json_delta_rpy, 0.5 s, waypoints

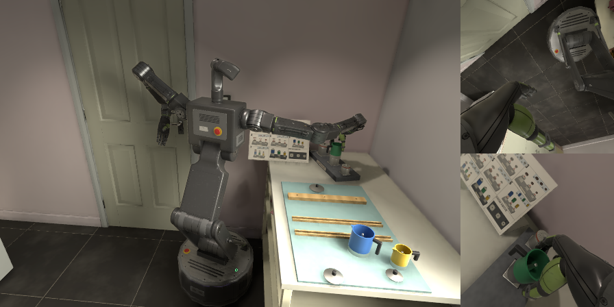R 416 -621 146, 0 0 -100, 74 67 1, 83, tips 15 -2 124, 24 95 125, 6 96 125, -10 41 62, -22 40 55. L 25 379 162, -88 -37 -30, -21 -25 94, 96, tips 15 12 123, 21 -106 124, 4 -106 125, -13 -107 122, -28 -104 102. Base. Camera -1232 -643 785, 83 37 -42, 42 -91 2

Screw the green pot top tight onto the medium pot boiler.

{"right": {"position": {"x": -4.4, "y": -3.3, "z": 40.4}, "rotation": {"roll": 0.0, "pitch": 0.0, "yaw": -1.5}, "grip": 0.87, "thumb": {"thumb_x": 0.2, "thumb_y": 0.1, "thumb_z": 0.1}, "index": {"index_x": 0.0, "index_y": 0.1, "index_z": 0.0}, "middle": {"middle_x": -0.1, "middle_y": 0.8, "middle_z": -0.1}, "ring": {"ring_x": 0.0, "ring_y": -0.1, "ring_z": 2.9}, "little": {"little_x": 0.5, "little_y": -0.2, "little_z": 2.9}}, "base": {"forward": -0.2, "left": 0.0, "turn_left": 0.0}}
